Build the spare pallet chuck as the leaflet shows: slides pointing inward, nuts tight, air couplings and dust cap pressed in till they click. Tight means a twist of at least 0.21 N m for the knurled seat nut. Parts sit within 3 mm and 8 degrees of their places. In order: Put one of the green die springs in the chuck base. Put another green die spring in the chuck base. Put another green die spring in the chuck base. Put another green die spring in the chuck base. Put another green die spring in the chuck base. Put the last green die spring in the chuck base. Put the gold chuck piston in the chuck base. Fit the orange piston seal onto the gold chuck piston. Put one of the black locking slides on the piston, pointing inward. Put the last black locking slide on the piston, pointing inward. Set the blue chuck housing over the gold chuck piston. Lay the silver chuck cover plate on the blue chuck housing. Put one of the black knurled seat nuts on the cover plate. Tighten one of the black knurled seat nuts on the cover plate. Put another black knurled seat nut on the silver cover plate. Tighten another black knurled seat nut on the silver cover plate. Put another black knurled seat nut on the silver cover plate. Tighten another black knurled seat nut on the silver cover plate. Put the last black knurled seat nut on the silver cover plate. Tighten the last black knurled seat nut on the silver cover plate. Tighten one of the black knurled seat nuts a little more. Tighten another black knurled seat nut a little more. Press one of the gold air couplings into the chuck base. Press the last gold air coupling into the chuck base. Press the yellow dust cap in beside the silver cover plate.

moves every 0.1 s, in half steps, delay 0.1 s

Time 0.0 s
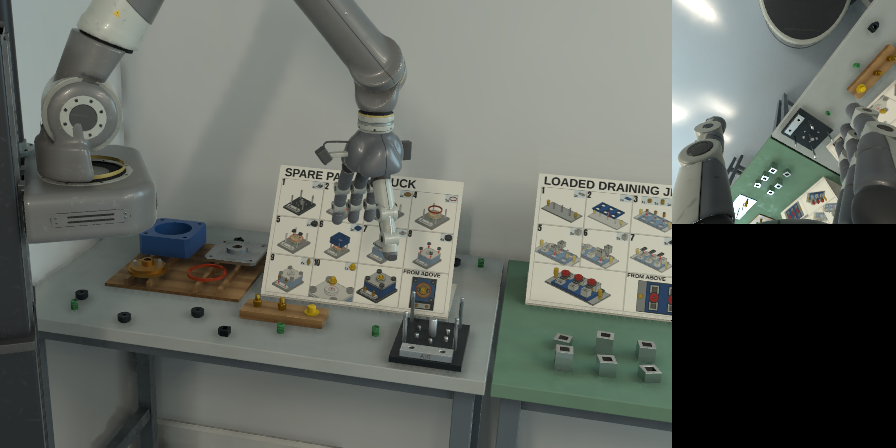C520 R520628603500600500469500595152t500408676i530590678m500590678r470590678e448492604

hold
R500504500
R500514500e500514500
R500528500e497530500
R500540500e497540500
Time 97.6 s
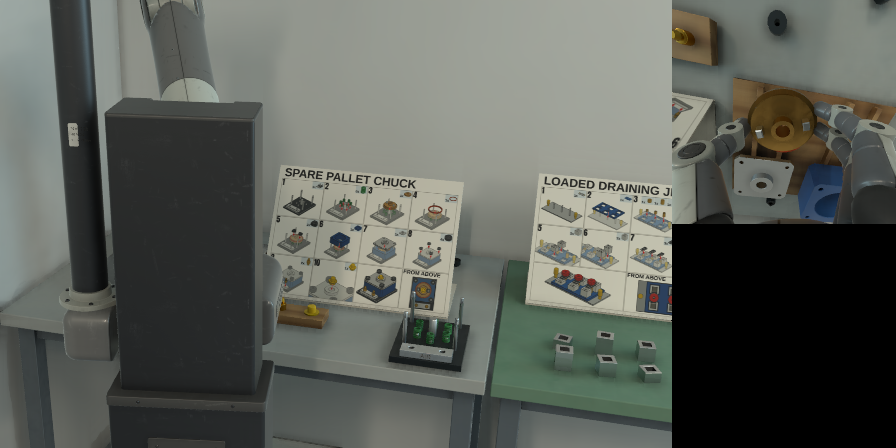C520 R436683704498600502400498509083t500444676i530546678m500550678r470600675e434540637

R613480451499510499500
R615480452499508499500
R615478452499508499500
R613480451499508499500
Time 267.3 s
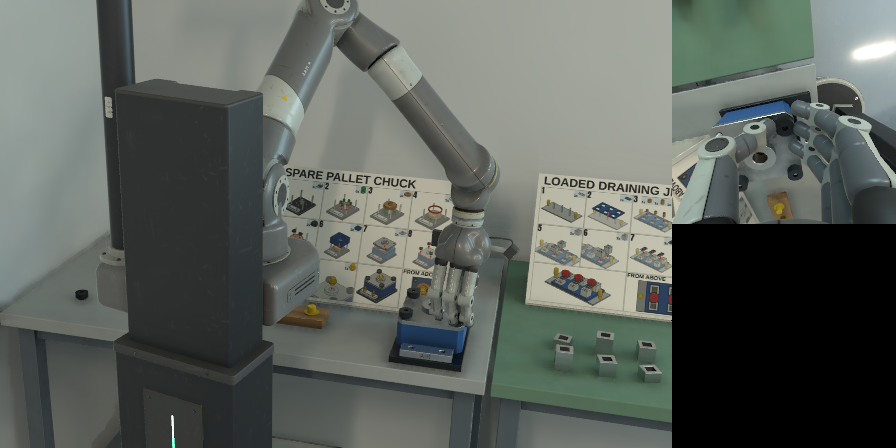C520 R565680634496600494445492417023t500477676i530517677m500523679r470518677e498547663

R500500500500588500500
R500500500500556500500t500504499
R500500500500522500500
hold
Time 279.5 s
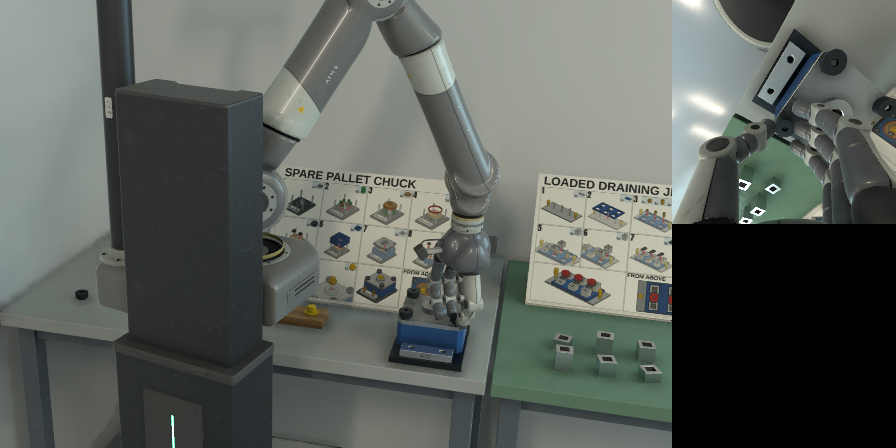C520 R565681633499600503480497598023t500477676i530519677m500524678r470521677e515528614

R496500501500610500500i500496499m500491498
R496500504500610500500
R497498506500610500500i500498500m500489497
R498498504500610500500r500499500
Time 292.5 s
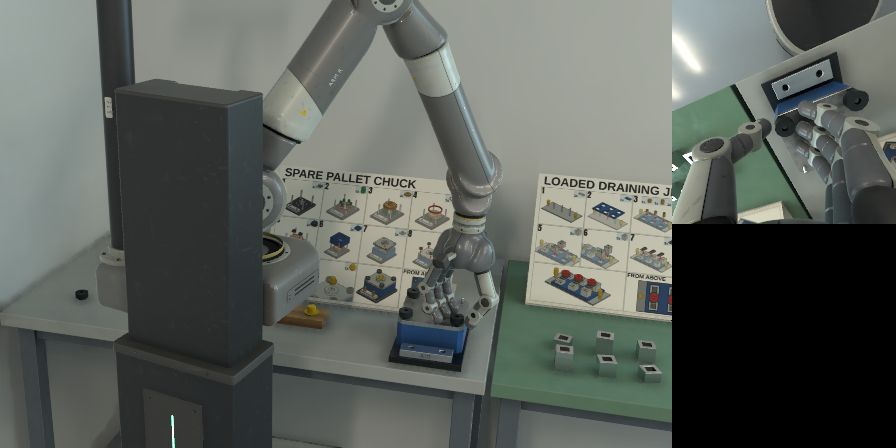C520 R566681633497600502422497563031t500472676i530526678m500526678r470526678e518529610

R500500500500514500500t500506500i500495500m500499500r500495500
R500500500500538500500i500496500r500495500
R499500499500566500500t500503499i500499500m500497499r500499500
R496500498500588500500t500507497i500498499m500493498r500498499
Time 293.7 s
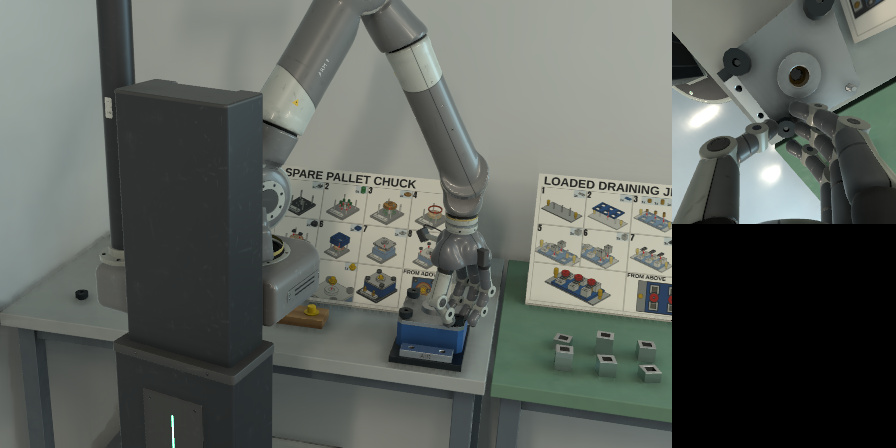C520 R565681633503600503582496557021t500480675i530515675m500524679r470514676e510529626

R498500504499610501500
R500498503499608501500
R500498503499608499500t500511496i500499500m500486496e475518561
R500500503499610499500
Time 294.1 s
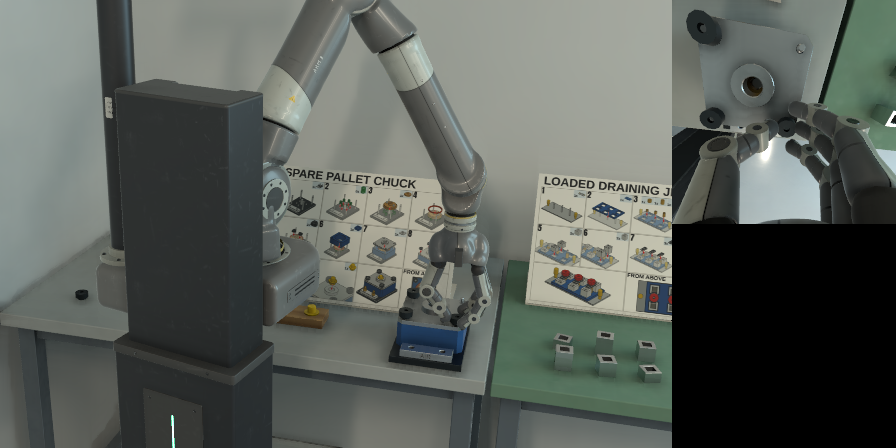C520 R564681634503600500599497487021t500481675i530514675m500525679r470514676e506531636

R501500501500610500500
R501500501500610500500t500509497i500500501
R501500501500610500500t500508497i500501501m500486496
R501500501500610500500m500487497r500501501
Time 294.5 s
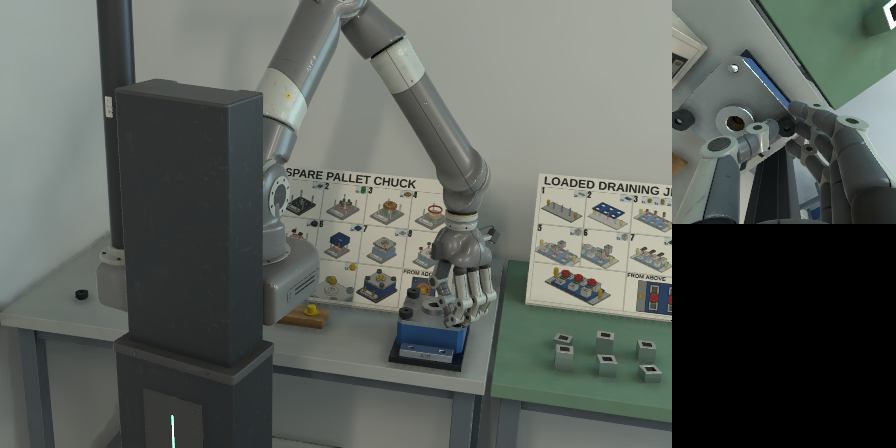C520 R565681635502600497547496412021t500481675i530514676m500525679r470514676e501536650

R501500499500610500500t500506498i500501500m500488497
R501500499500610500500i500502501m500489497r500502501
R499500499500610500500t500505499
R499500499501610501500t500504499i500502501m500490497r500502500
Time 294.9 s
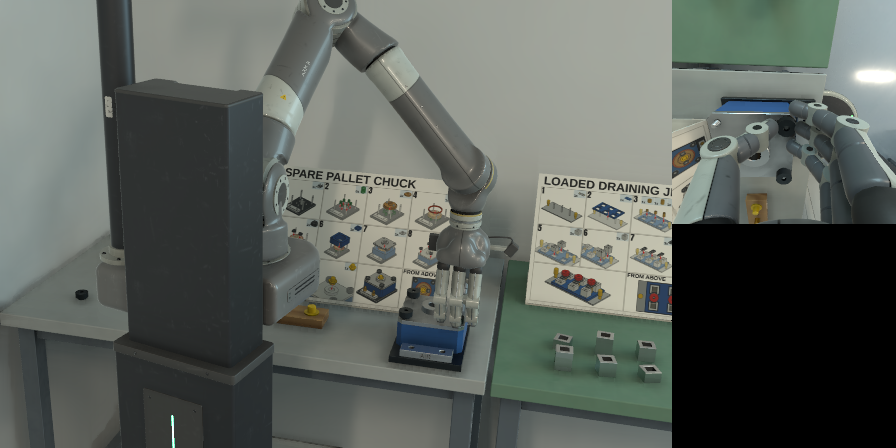C520 R566681634499600496465496406021t500480675i530515677m500524679r470515677e497546663

R499500499501608501500t500504499i500502500m500491497
R499500499500596500500t500503498i500502500r500502500
R500500500500576500500t500503499
R500500500500544500500
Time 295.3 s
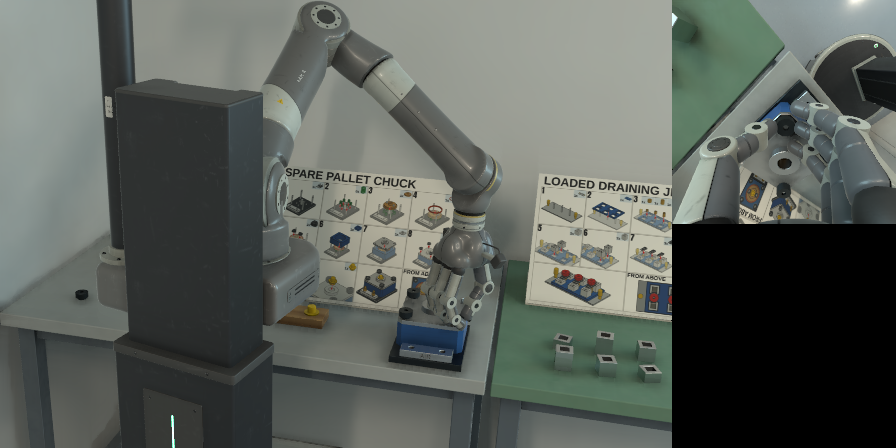C520 R566681634497600498410497457022t500478676i530517677m500524679r470517677e495556672

Rt500507498i500499500m500491497r500499500
R499500501501502501500t500510496i500498499m500489496r500498499
hold
Rt500509497r500498500
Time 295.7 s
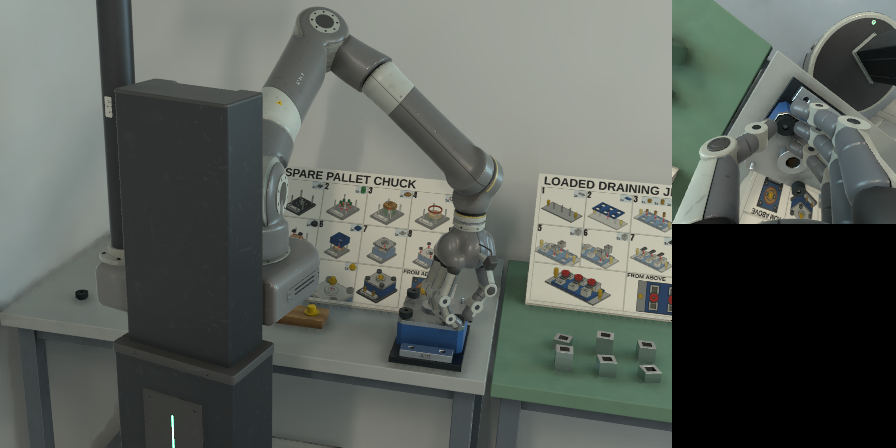C520 R566681634497600499405497469021t500479676i530516677m500524679r470516676e495559675

Rt500506498i500499500m500491497r500499500
Rt500502499i500500501m500497499r500500501
Rt500499500i500501500m500501500r500502500
Rt500498500i500503500m500502500r500503500
Rt500496500i500505500m500503500r500505500
Rt500495500i500506500m500504500r500505500
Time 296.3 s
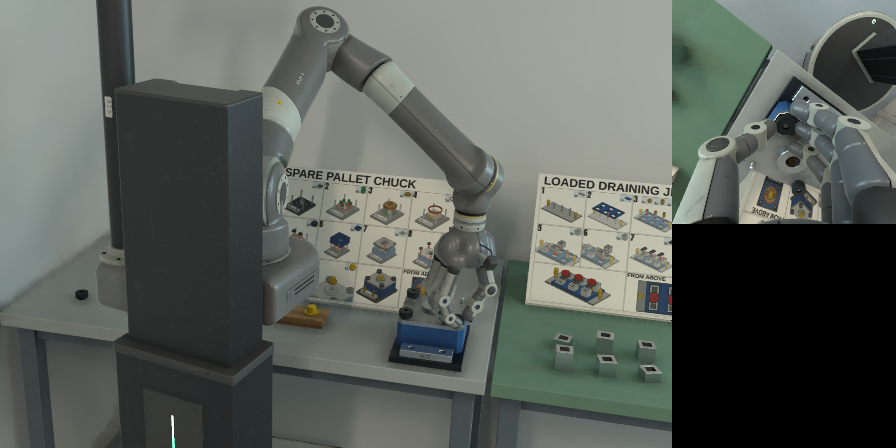C520 R566681634497600499405497469024t500478676i530516676m500525679r470517677e495559674

Rt500493500i500508501r500508501
Ri500507501m500501499r500507501
hold
Ri500503501m500499499r500503501
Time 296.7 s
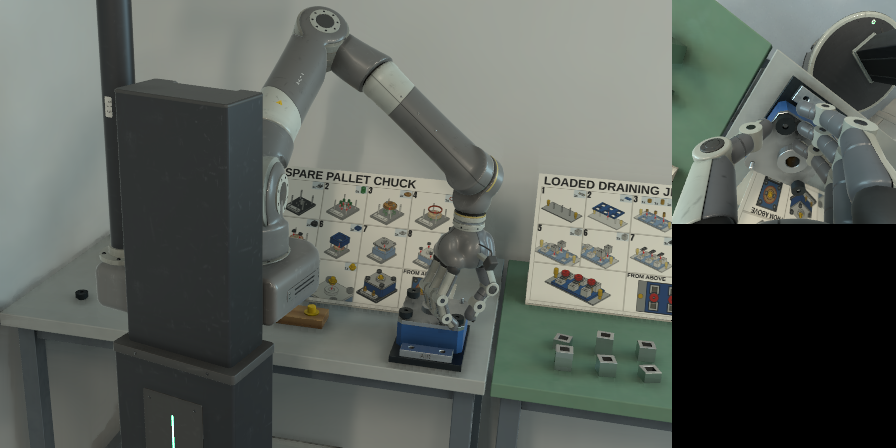C520 R566681634497600499405496469034t500471676i530525677m500528679r470525677e495559674

R501498499
R501488499
R497474500500498500500r500501500
R483468508500492500500
R467468517500484500500
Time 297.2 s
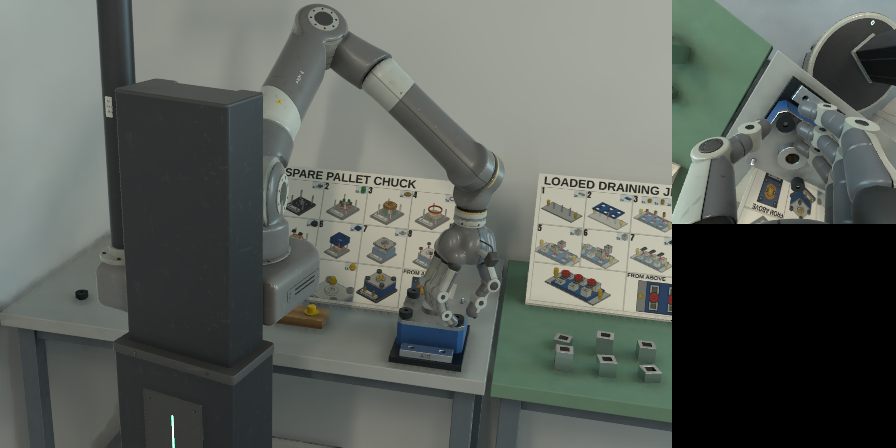C520 R566678634497600499405497468034t500470676i530527678m500528678r470527678e494557674

R440474533500470500500
R414480546501458499500
R396488555501450499500
R390494557500448500500
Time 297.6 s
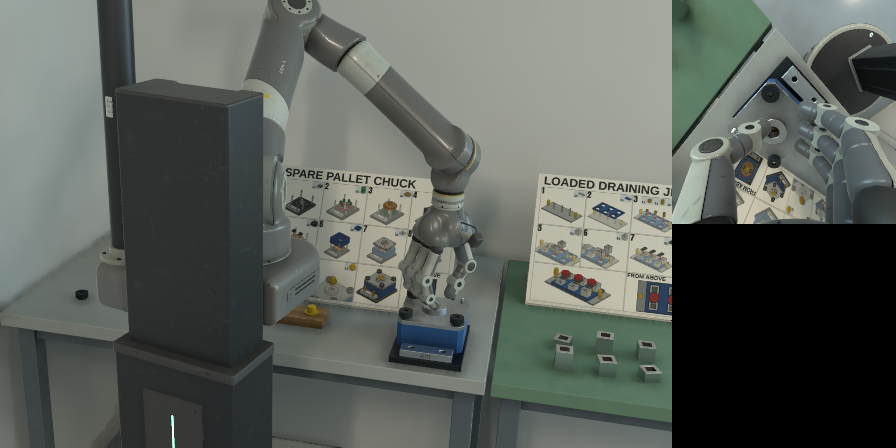C520 R553672641498600499414498448034t500470676i530527678m500528678r470527678e478548670

R390500557500448500500
R387504554501446501500
R387506551501446501500
R386508550501446501500
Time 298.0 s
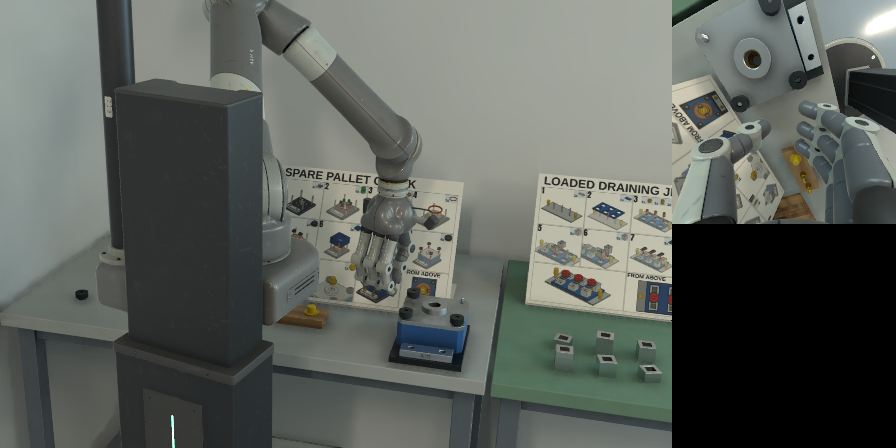C520 R529672654499600499442499419034t500470676i530527678m500528678r470527678e454540662

R385510548501446501500
R385510546503446500500
R385510543501446499500
R382510540500446500500
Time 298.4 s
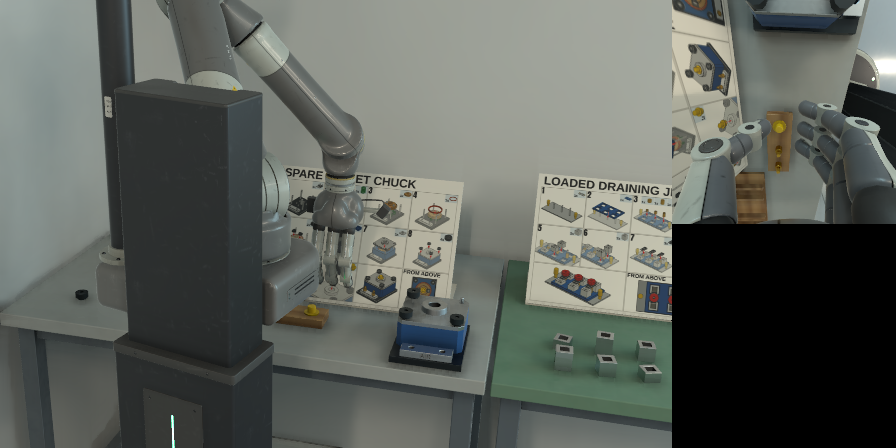C520 R504674665500600500480500402034t500470676i530527678m500528678r470527678e436535649

R379512537501446501500
R381512533501446501500
R378510527500446500500
R377512523500446500500
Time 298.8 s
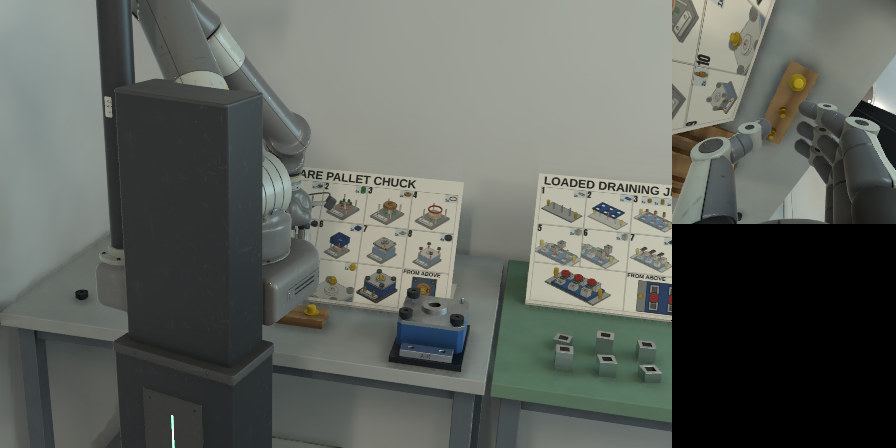C520 R478676673501600500522500402034t500470676i530527678m500528678r470527678e423533636

R377514520501446501500
R377512517501448501500
R378512514500448500500
R376514516500446500500e481506474
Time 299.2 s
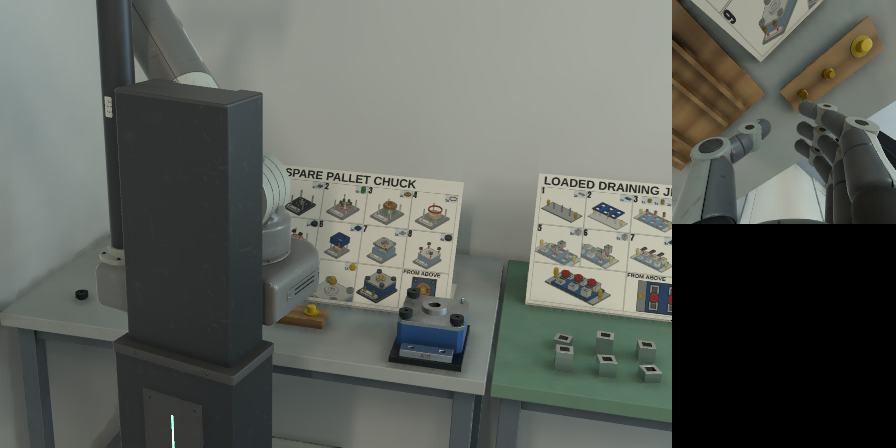C520 R454679678502600500555499417034t500470676i530527678m500528678r470527678e415534625

R377514517499446501500e499500490
R377512517499448501500e500500500
R376514516500446500500e490508504
R376516516500446500500e484514509
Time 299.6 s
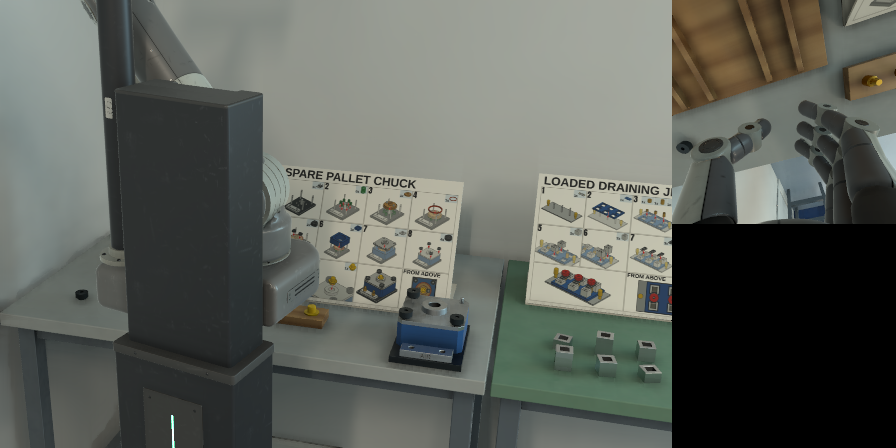C520 R423682682503600500587497450034t500470676i530527678m500528678r470527678e411536622

R379518516499448501500
R379520516499448501500
R378522514500446500500
R382524513500448500500
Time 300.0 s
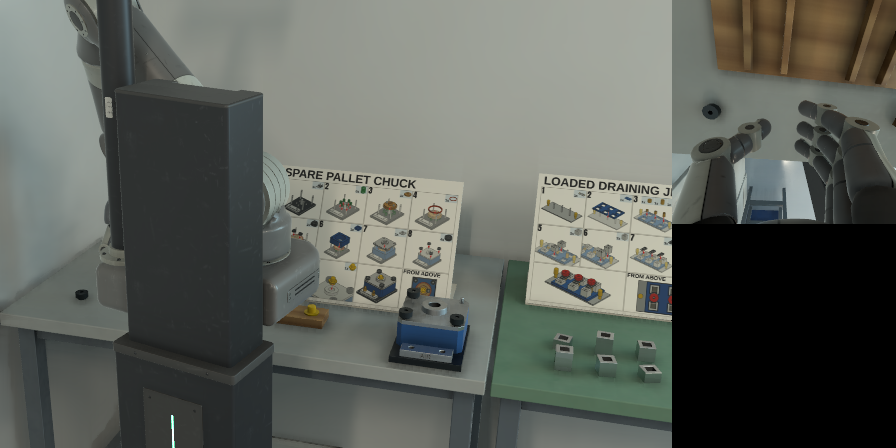C520 R396686686504600500599496489034t500470676i530527678m500528678r470527678e404542623

R395526512499456501500
R413524512499462501500
R440518509500474503500
R464510505500484503500
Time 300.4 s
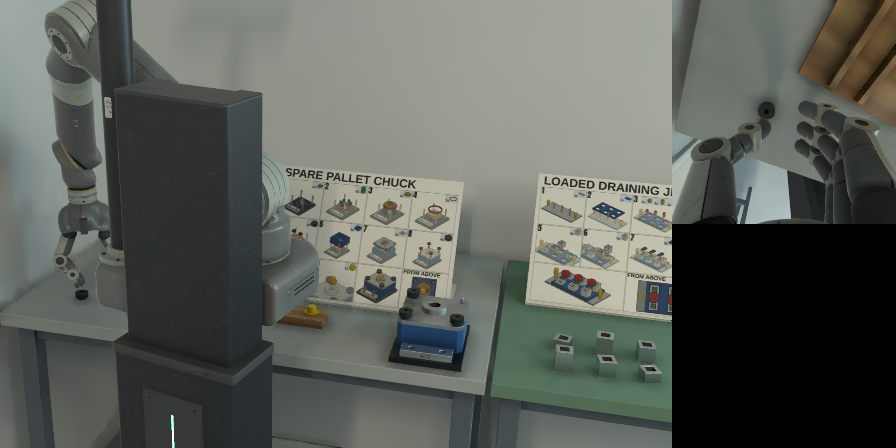C520 R373692689505600501597495524034t500470676i530527678m500528678r470527678e396552625

R486504502
hold
hold
hold
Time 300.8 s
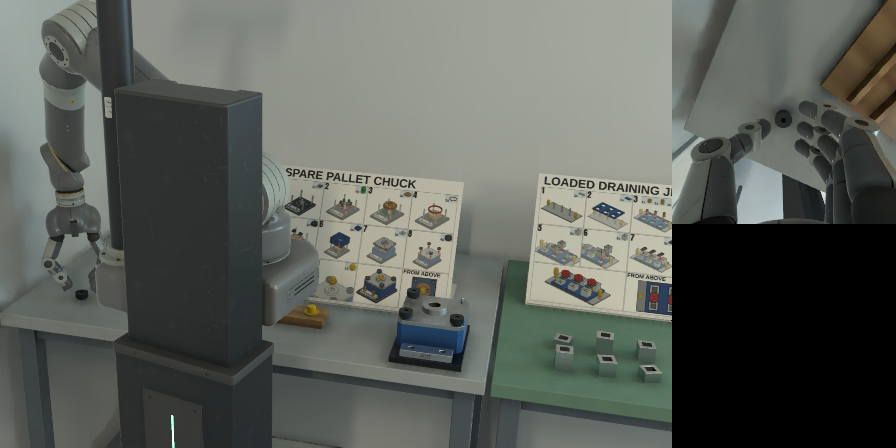C520 R368694690504600501595496531034t500470676i530527678m500528678r470527678e395554627

hold
hold
R503512500t500498500i500502500m500502500r500502500
R503526500
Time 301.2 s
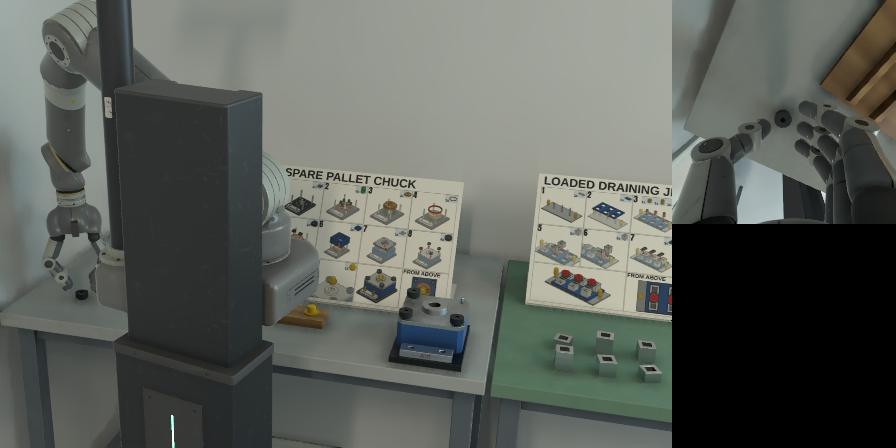C520 R368693690504600501595496531034t500470676i530527678m500528678r470527678e395554627

R500530500i500502500
R500526500
R501514499
hold
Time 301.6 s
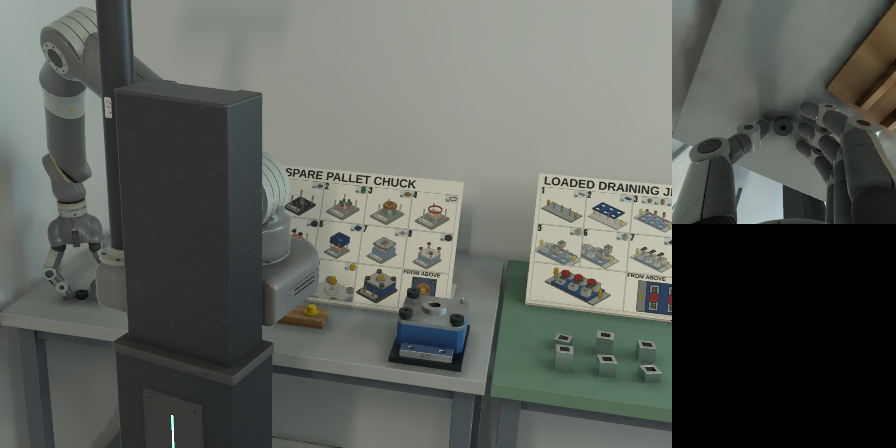C520 R368699690503600501595496531037t500469676i530529678m500530678r470529678e393557629

hold
R501504499501500499500t500503500i500496500m500496500r500496500
Rt500509500i500495500m500490500r500495500
Ri500495500m500495500r500495500
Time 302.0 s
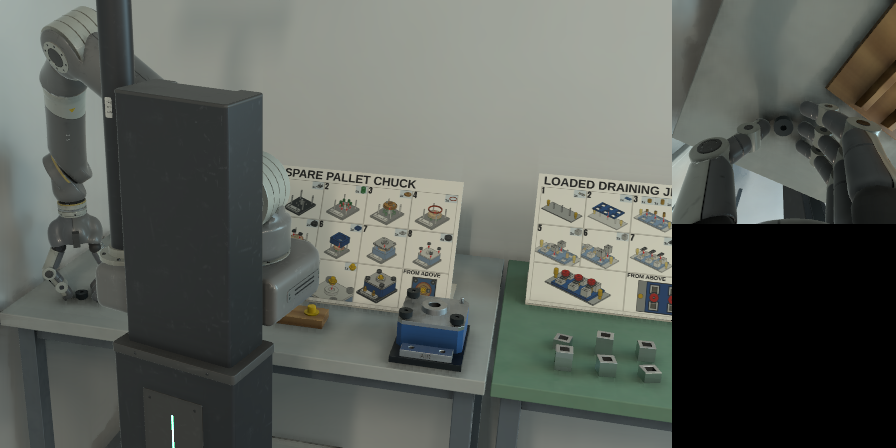C520 R368699690503600501595497531035t500469676i530528678m500528678r470528678e393557629

Rt500504500i500495500m500495500r500495500
Rt500504500i500495500m500496500r500495500
Rt500501500i500499500m500499500r500500499
Rt500503499i500500499m500498499r500500499
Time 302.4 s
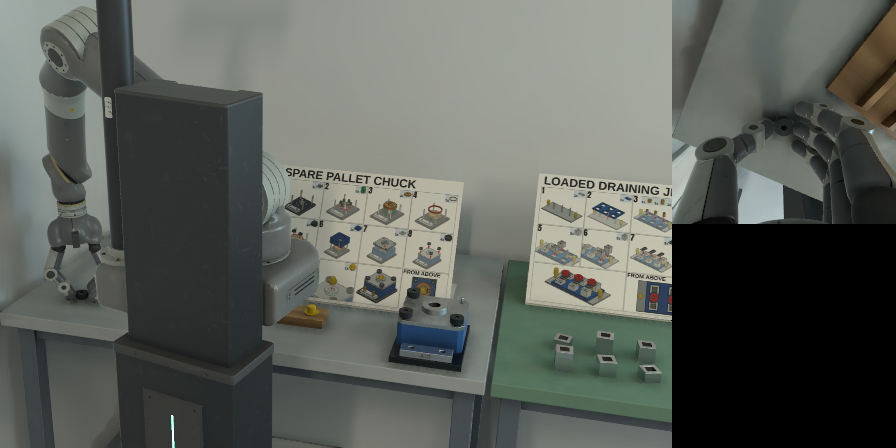C520 R368699690503600501595497531024t500475676i530522678m500522678r470522678e393557629

Rt500504499i500500499
R503502500t500505499i500499499m500497499r500499500
R504490502
R506478500
R520468498500494500500m500496499r500499500
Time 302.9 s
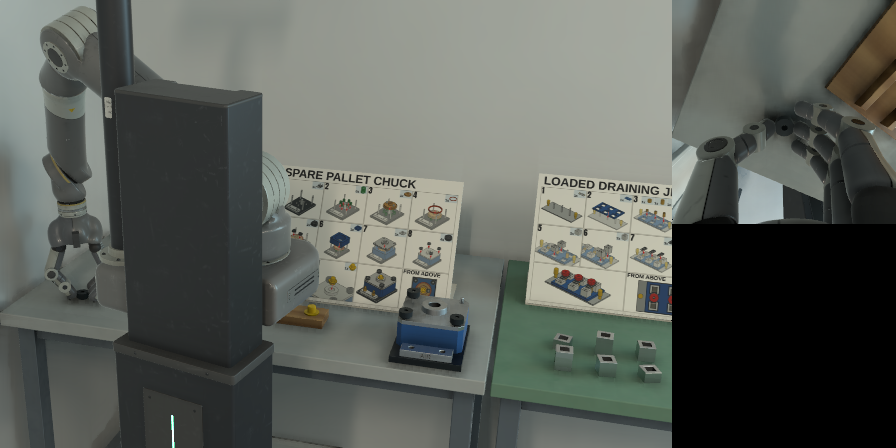C520 R368699690504600501595496531023t500477675i530522677m500523678r470522677e393557628

R541466495500488500500i500499500
R574468492500480500500
R601472489499474501500
R615474487499472501500
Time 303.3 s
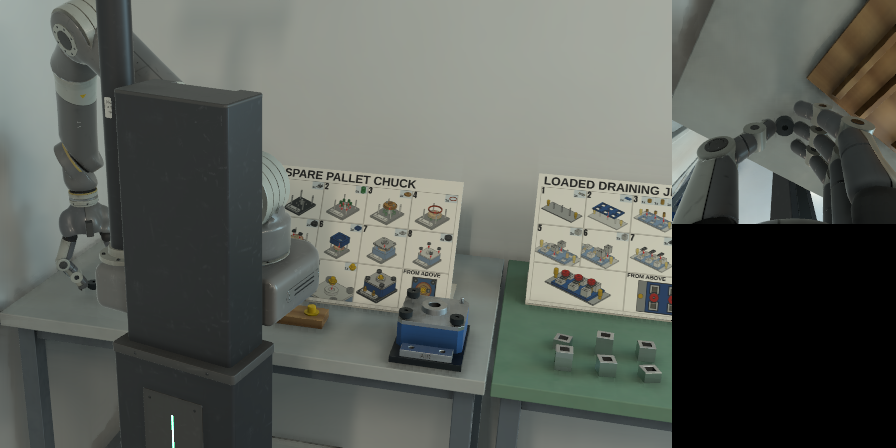C520 R377692689503600502592496539022t500477675i530521677m500523678r470521677e400548628

R620478486499470499500
R621480484499468499500
R621480484499468499500
R622478486499468499500
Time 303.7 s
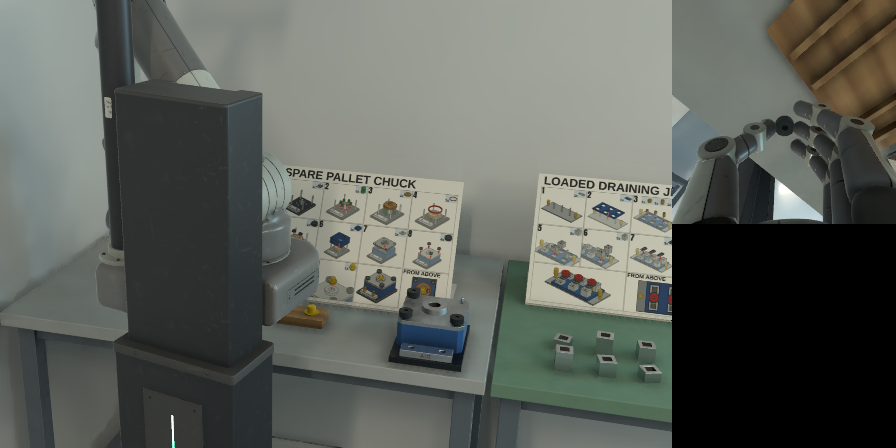C520 R403687685502600502580497559022t500477675i530521677m500523678r470521677e417535631

R622480486499470499500
R621482487499470499500
R621482487499470499500
R621484484499468499500
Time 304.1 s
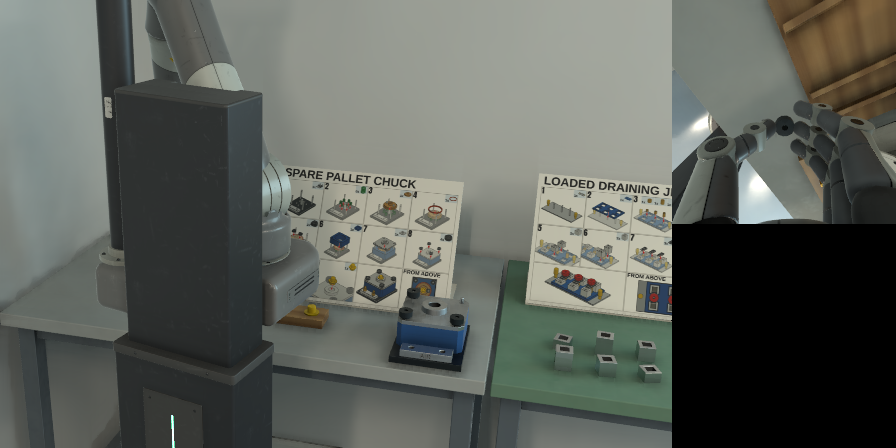C520 R430683682501600503564497577022t500477675i530521677m500523678r470521677e436527633

R621484484499468499500e571480498
R621484484499470499500e567482493
R621486484499470499500e566486492
R621486484499468499500e564490490
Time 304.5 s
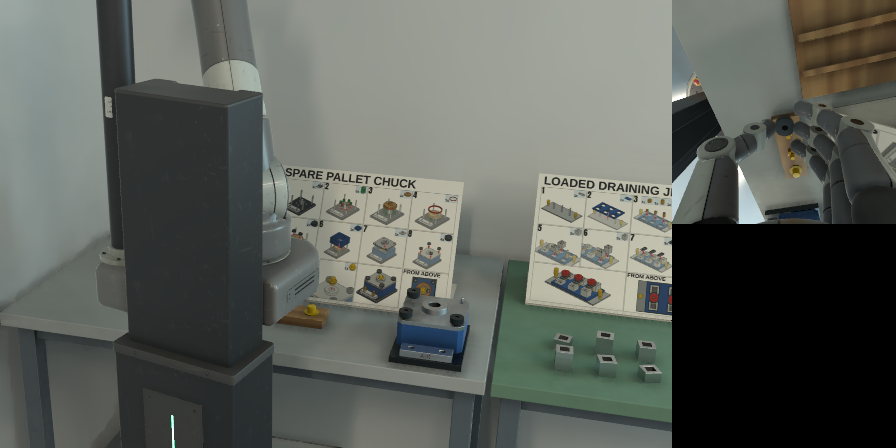C520 R456679678501600502543498590022t500477675i530521677m500523678r470521677e453521632

R623486483500468500500e560492489
R623486483500468500500e556494490
R623486483500468497500
R623486483500468497500
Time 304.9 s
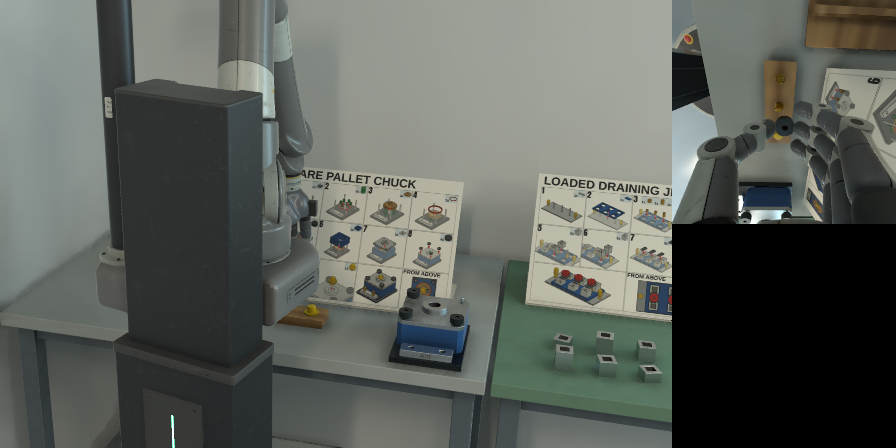C520 R480676674499600503523498597022t500477675i530521677m500523678r470521677e467519629

R621488482499470499500
R621488482500468497500
R621488482500468497500
R621490479499468499500
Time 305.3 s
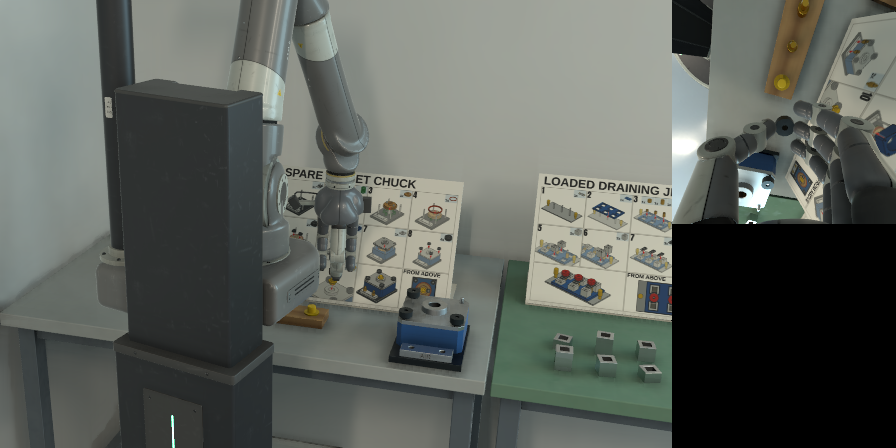C520 R507673670499600503499497600022t500477675i530521677m500523678r470521677e478519627

R621492479499468499500
R621496479501468499500
R621500479501468499500
R621506479500468497500
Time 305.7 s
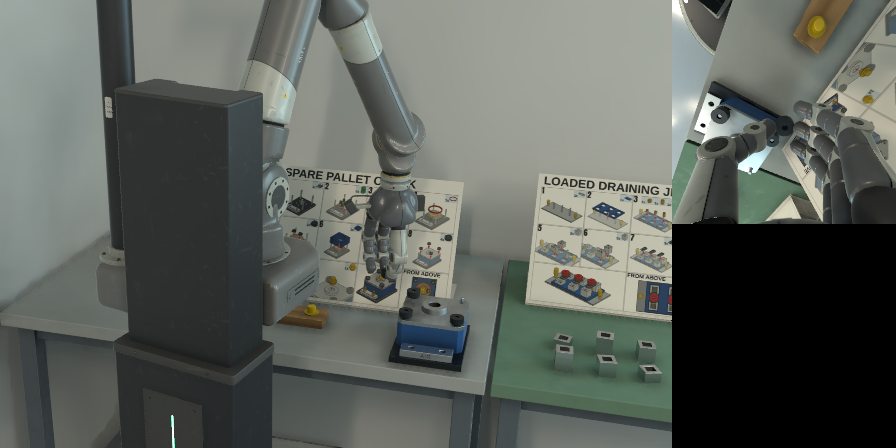C520 R537671664498600503472496596022t500477675i530521677m500523678r470521677e491522629

R618514481500470497500
R603520482501474499500
R586520484501476499500e557532513
R560516491500484497500
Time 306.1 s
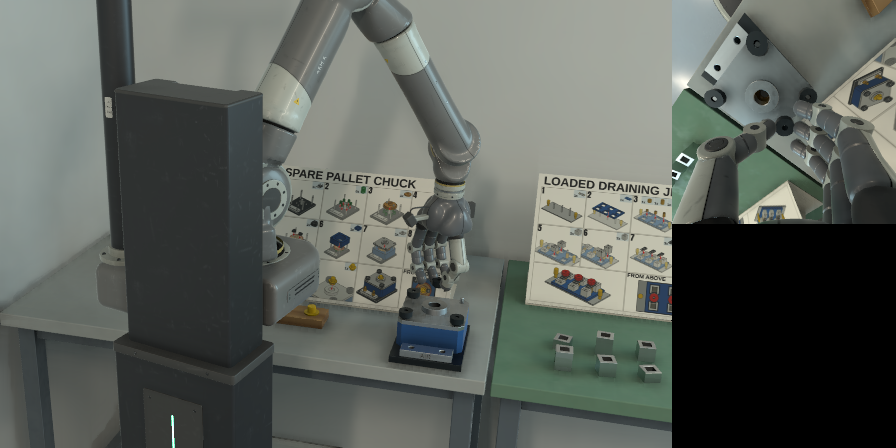C520 R562674659497600503451496587022t500477675i530521677m500523678r470521677e507529631

R534512496500492497500
R514506498501496499500
hold
hold
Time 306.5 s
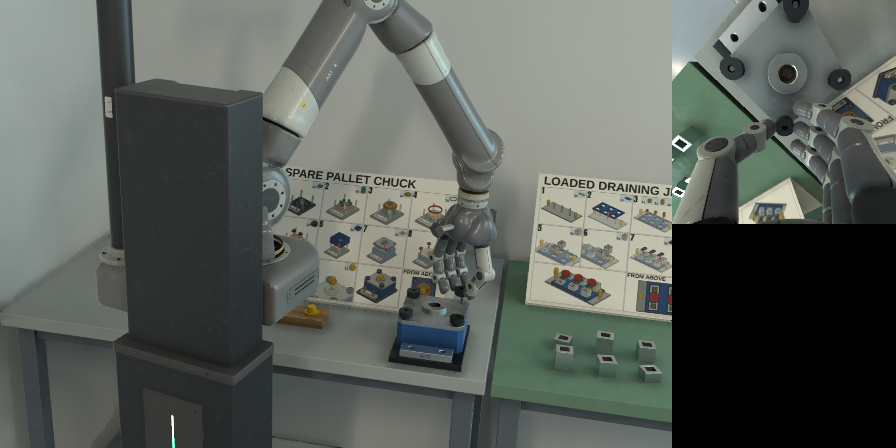C520 R571677658498600503444496583022t500477675i530521677m500523678r470521677e513532632

hold
hold
R503506497501500504500
R507512496504500510500
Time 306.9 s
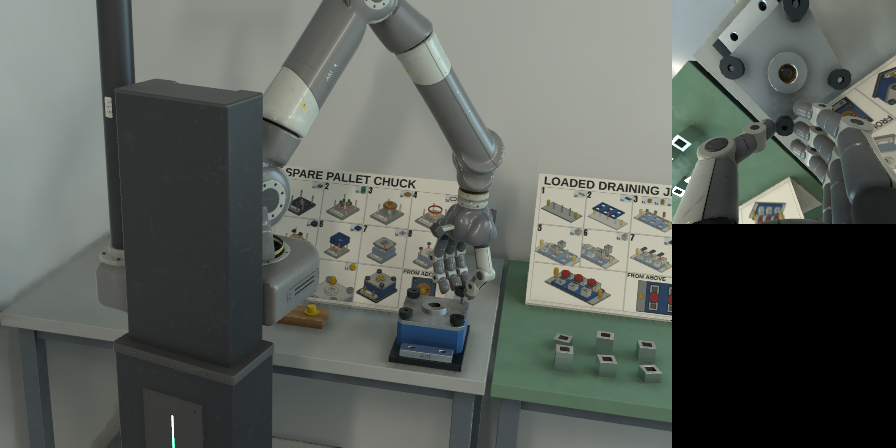C520 R571677658498600504443496582022t500477675i530521677m500523678r470521677e513532632

R507516496504500507500
R501514499501506501500
R497508500500532500500m500495498r500499500
R499504499500564500500m500494498
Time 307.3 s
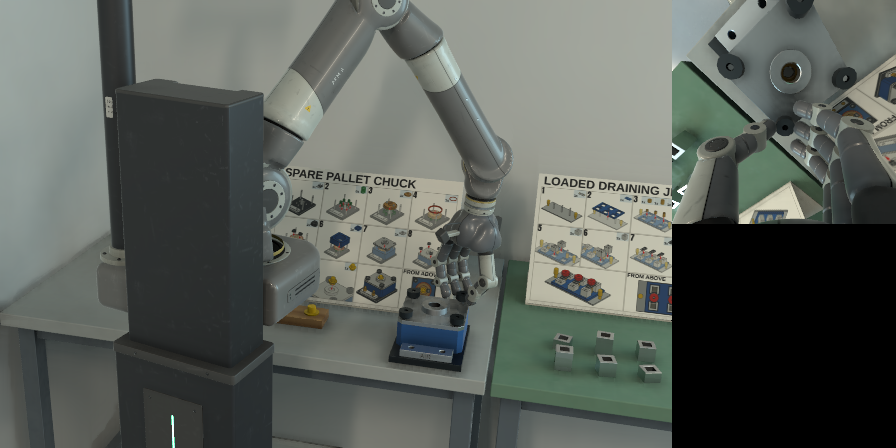C520 R572680657493600506445492583023t500478675i530521677m500524679r470521677e517535632

R499502499500590500500
R497500500500604500500
R497500500501610499500
R496500501501610499500e461502541
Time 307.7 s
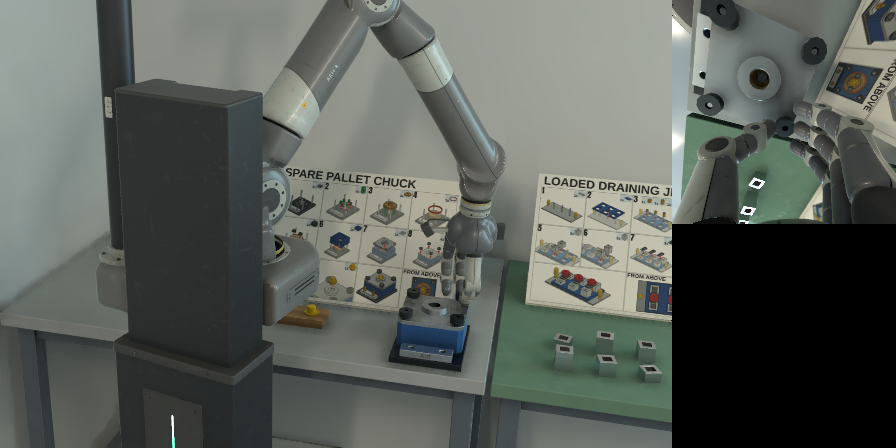C520 R571680657497600508494492600022t500478675i530521677m500523678r470520677e513534635

R496500501500610500500
R497500503499610501500
R497500503500610500500
R498500504499610499500
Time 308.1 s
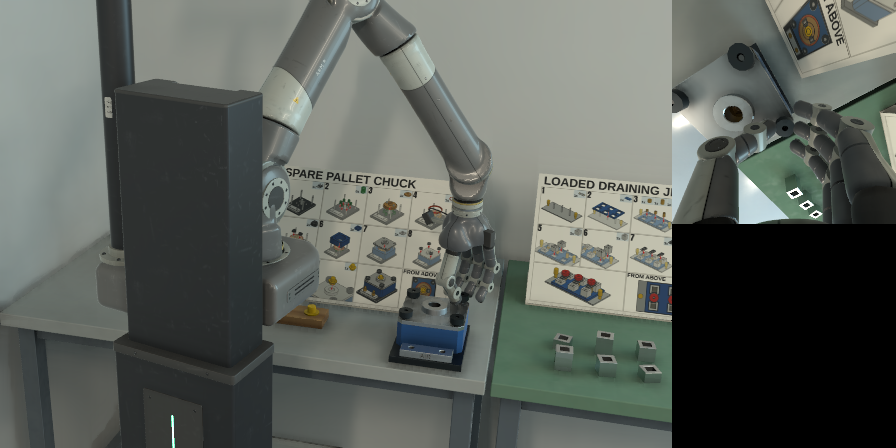C520 R571680657505600507578492562022t500477675i530521677m500523678r470520677e505535645

R498500504499610499500
R501500504500610500500
R501500504500610500500e454548572
R501500504500610500500
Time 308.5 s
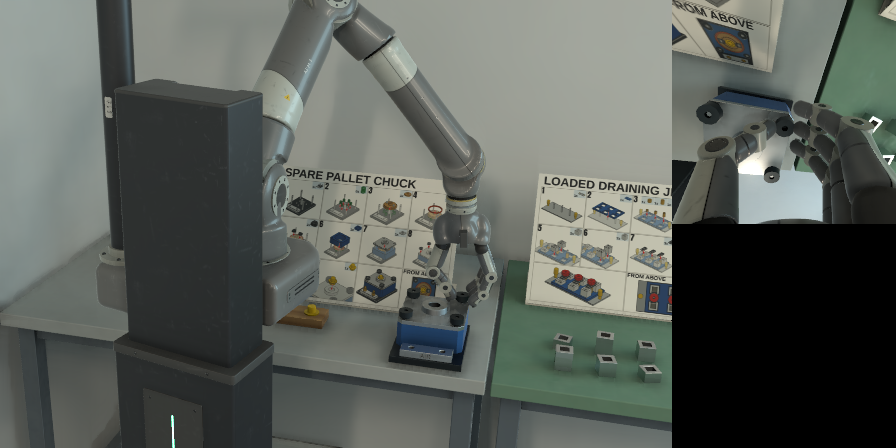C520 R571680658508600501598492483022t500477675i530521677m500523678r470520677e496541658

R501500504499610499500
R503500503500612500500
R504500502500612500500
R503502500500610500500
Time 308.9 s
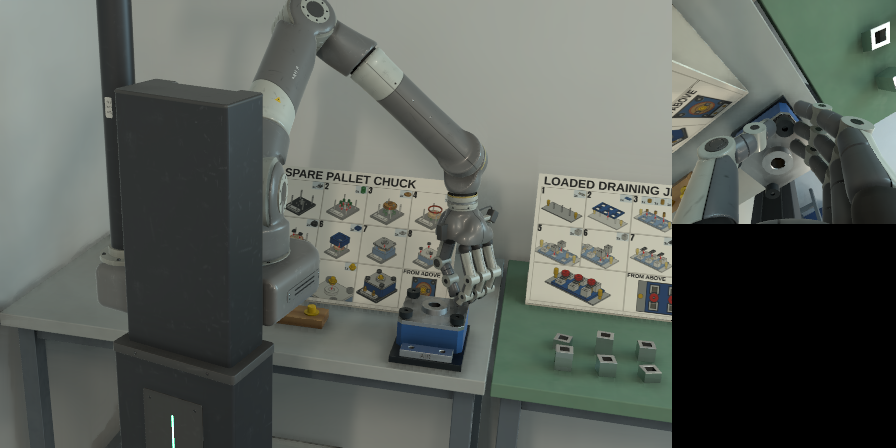C520 R571680658506600494552492415023t500477675i530521677m500523678r470520677e487553673

R503500500500610500500e487570545
R503500500500610500500
R504502499500610500500
R504500499500610500500i500499500
